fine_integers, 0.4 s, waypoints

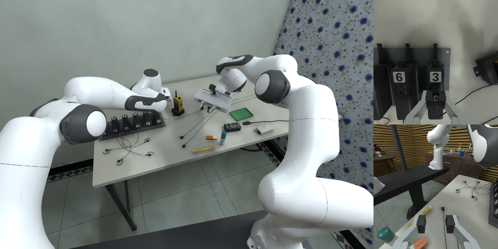R 623 -243 178, -70 69 -17, 71 71 0, 30. L 786 14 85, 25 2 -97, 14 -99 1, 8. Camera -83 -15 760, 72 -13 -68, -18 -98 0
62258,-24332,17800,-6794,-16463,-5701,3028,78576,1413,8497,-31027,-2211,-4004,804

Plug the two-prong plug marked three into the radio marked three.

62263,-24352,17790,-6792,-16448,-5696,3028,78479,1420,6916,-31026,-2216,-3992,2
